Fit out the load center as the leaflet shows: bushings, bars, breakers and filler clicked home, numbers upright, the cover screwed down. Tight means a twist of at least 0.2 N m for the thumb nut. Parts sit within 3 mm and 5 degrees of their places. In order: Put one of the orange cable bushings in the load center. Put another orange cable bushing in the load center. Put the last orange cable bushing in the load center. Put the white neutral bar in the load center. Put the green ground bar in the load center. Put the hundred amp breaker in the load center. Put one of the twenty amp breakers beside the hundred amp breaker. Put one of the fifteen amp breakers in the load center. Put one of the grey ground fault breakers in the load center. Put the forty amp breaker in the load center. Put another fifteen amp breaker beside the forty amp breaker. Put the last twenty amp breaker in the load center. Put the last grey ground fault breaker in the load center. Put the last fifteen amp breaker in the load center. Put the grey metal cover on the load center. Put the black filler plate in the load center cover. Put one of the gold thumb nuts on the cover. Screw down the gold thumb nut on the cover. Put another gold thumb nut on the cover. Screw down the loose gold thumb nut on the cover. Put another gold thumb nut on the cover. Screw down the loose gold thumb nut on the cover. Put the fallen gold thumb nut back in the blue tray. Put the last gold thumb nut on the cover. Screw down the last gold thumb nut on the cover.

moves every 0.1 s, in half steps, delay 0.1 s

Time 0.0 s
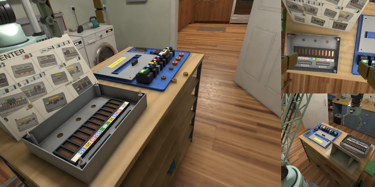C534 R451525388500600500551500586176e368388453

hold
R507504508
R518508519500500500460
R533518538500500500460
R550528554500498500460
R563534569500496500460
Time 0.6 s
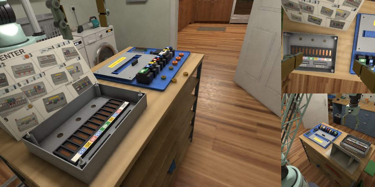C534 R456527393500600500551500586146e370388455

R570538577500494500460
R571536579500492500460
R571538579501490498460
R571540579501490498460
R569538579501490498467
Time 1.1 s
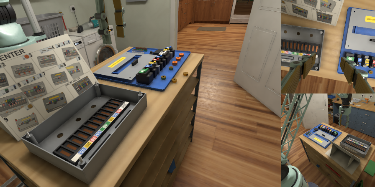C534 R474537413499600500545501589074e383394462

R572538578502488496500
R572538578502488496500
R571538579502490496500
R573540580501490498500
R571540579501488498500
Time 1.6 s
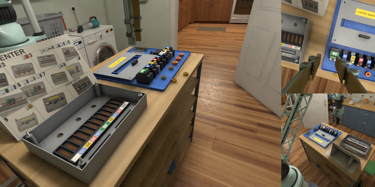C534 R492547433499600500537501593048e397403471

R571538579502488496500
R571538579502490496500
R572538578502490496500
R574540578500488496500
R572540578500488496500
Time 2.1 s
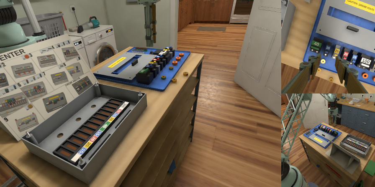C534 R511556453498600500527501596048e411414480

R571538579502488496500
R571538579502490496500
R572540578502490496500
R572540578502488496500
R572540578502488496500
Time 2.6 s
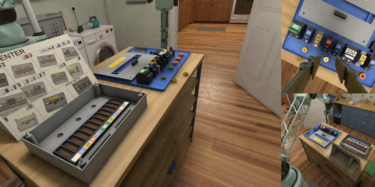C534 R529566473498600500518501598048e424429491

R572542578502490496500
R570544577500492496500
R567550573500494496500
R559554563
R547558551502498496500
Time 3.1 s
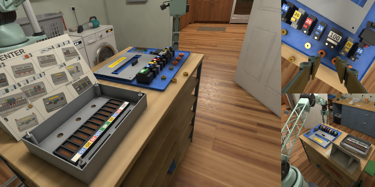C534 R547577493498600499510501599048e437450502

R532558530
R516554514
R505542503
R501530498
R501516498
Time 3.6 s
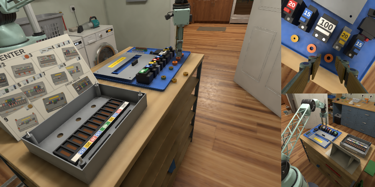C534 R552590499499600500509500600048e443465506

hold
R500500500
hold
hold
R500504500
R501512503
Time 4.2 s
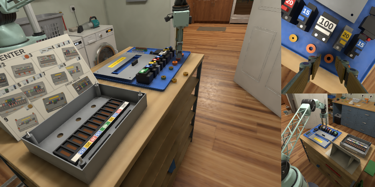C534 R552592498500600500509500600048e443465506

R501522503
R501524503
R500520500
R500516500
R500510500
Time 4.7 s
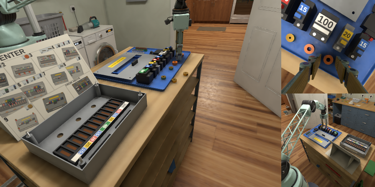C534 R553596499500600500510500600048e443468506

hold
R500500500500498500460
R500500500500498500460
R500502500500500500460
R499500502500500500461
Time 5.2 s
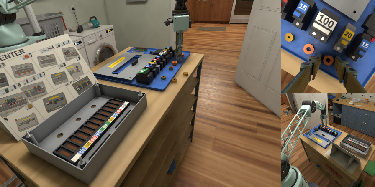C534 R553597499500600500509500600039e444468506

hold
R500500500
hold
hold
hold
R500484500
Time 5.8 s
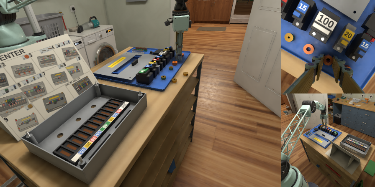C534 R553598499500600500509500600028e444468506

R498464499
R492434494500502500500
R483418483
R463414465500504500500
R446424446499506502500
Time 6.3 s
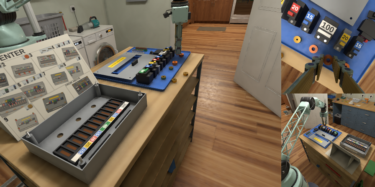C534 R550584497501600500510500600028e441459505

R430448432501510503500
R424468423501512503500
R420486421500514504500
R418492420500514504500
R418498420500514504500
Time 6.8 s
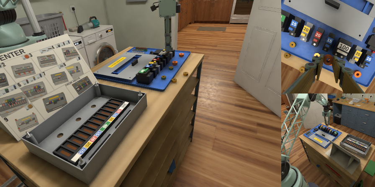C534 R532574479502600500519500598028e428435496

R418500420500514504500
R419500418500516504500
R418498420498516504500
R418500420498514504500
R418500420498514504500
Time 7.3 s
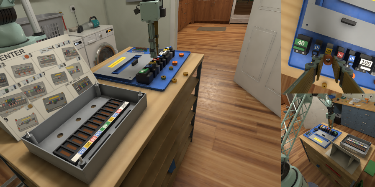C534 R511574459502600500532499595028e418422484

R421500419500514504500
R418500420500514504500
R419498418498516504500
R418498420498516504500
R420500421499514502500
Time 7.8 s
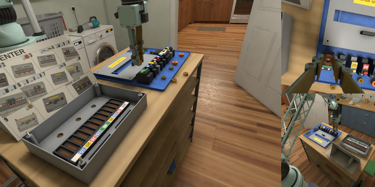C534 R490574438501600501545499590028e407413471

R420500421499514502500
R418500420499516502500
R418500420498516504500
R418500420498514504500
R418498420498514504500
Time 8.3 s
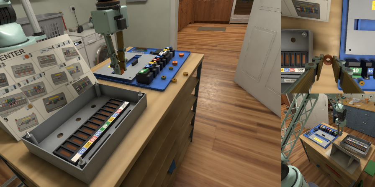C534 R469574418501600501556499583028e395407459

R420504421498514504500
R420510421498514504500
R423520424499510502500
R427530429499508502500
R443546443
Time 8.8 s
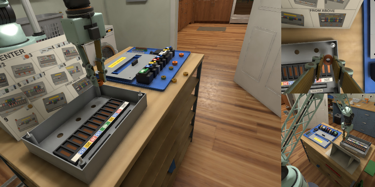C534 R448577398501600501565499576028e385404446

R459556459496504503500
R477558478
R489550490
R496538498
R500526500
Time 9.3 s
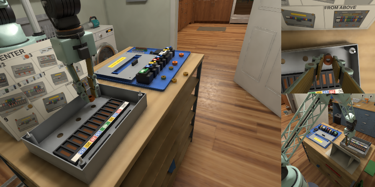C534 R440590390500600501567500575028e385411436

R502512501
hold
hold
hold
R499504502
R499510502
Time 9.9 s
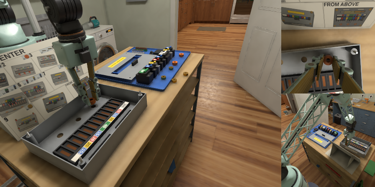C534 R440592390500600500567500575028e386413435

R499518502
R500522500
R500520500501500498500
R500512500
R498504499
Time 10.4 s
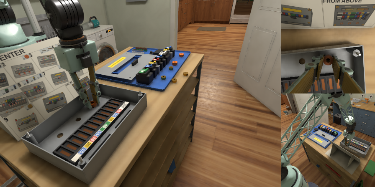C534 R440597391500600500567500575028e388416434

R500502500
hold
hold
R500506500
R500514500
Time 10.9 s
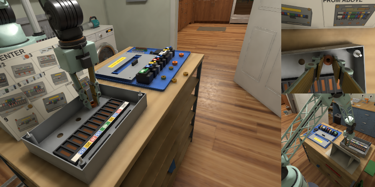C534 R440597391500600500567500575028e388416434

R500520500
R500524500
R500524500
hold
hold
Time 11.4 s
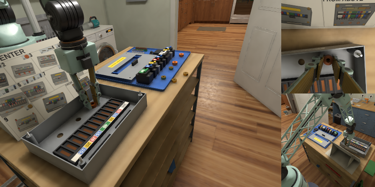C534 R440598391500600500567500575028e388417433

R500512500
R500502500500500500511
R500500500
hold
hold
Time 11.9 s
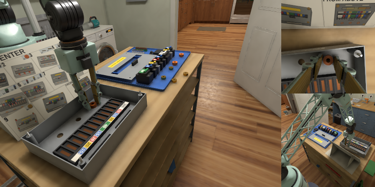C534 R440598391500600500567500575040e388417434

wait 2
R500482500
R500460500
R500428500
R503410504502500501508
R522410524
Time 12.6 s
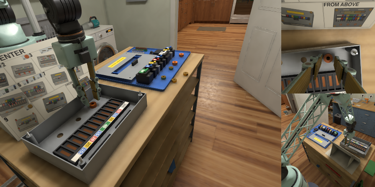C534 R440591391501600500567500575040e385411436

R542426546
R565454568501496503500
R576476579501494503500
R582494584500490500500
R583502587500488500500
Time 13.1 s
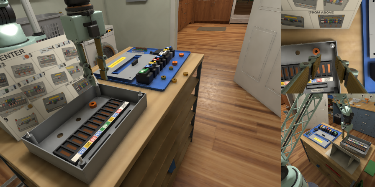C534 R452574403500600500565500576048e385403449

R581502586501488498500
R584502585503486499500
R580502584503486499500
R582504584501484498500
R581502586502484496500
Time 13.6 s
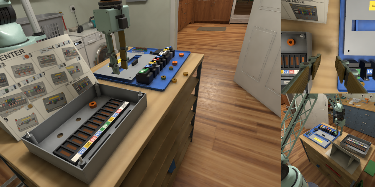C534 R473574424499600500556501583048e398407462

R581502586502484496500
R582502584502486496500
R582504584503486499500
R582502584501486498500
R582504584501486498500
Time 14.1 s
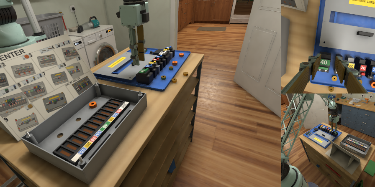C534 R494574446499600499544501590048e409414476

R581502586502484496500
R582504584502484496500
R582504584502484496500
R582502584502486496500
R582502584502486496500
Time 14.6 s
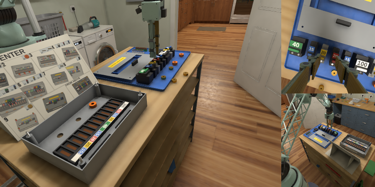C534 R515575468498600499532501595048e421425489

R582504584502486496500
R584504585502484496500
R582504584502484496500
R582506584502486496500
R583508583502488496500
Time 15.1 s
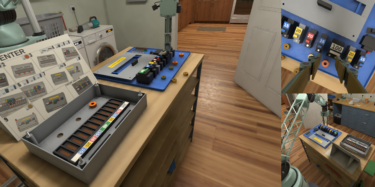C534 R536575490498600500519501598048e432440501

R583516583502490496500
R578526578502492496500
R565540568500494496500
R552550553500496496500
R535556534
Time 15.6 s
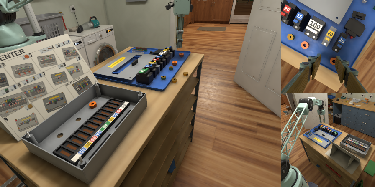C534 R556580510498600499510501599048e443465513

R520554514
R507542503
R503526499
R501514498
hold
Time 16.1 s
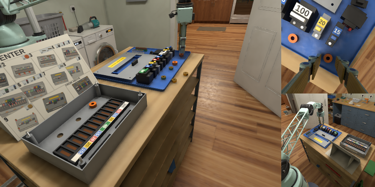C534 R561591515499600499509501600048e447478516

hold
hold
R500508500501498498500
R503516499
R501522498
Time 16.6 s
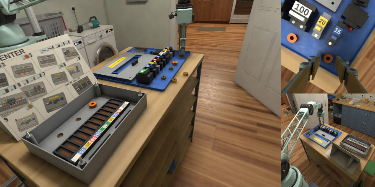C534 R561592515500600500509500600048e446477515

R500524500
R500518500
R502512501
hold
hold
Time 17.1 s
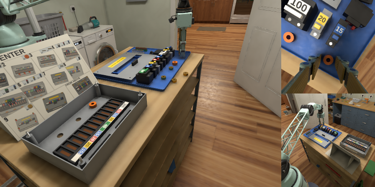C534 R561597514500600500509500600048e447480515

R500498500502500501460
R500500500502500501460
R500502500500500500460
R500500500
hold
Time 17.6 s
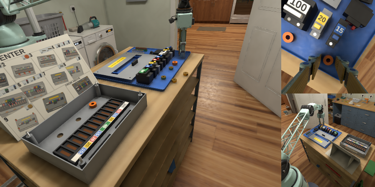C534 R561597514500600501509499600048e447481515

hold
hold
R500500500500500500462
hold
hold
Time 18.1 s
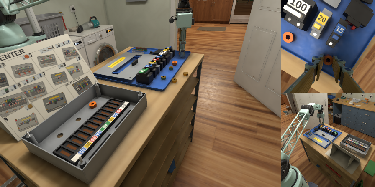C534 R561597514500600500509500600029e447480515

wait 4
R500484500
R498464499
R491432491500502500500
R481416480
R464414459502504501500
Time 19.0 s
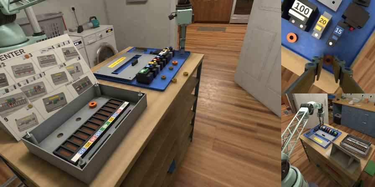C534 R560591514501600500509500600028e446475515

R447426442501504503500
R433450425501506503500
R428468418501508503500
R423486414500510504500
R423494414500512504500
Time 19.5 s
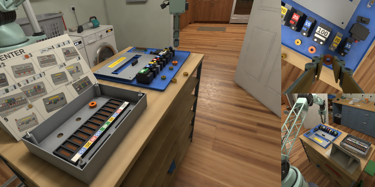C534 R547575499502600501514499599028e435446506

R423498414498512504500
R423498414498512504500
R423498414498512504500
R421498413498512504500
R422498415498512504500
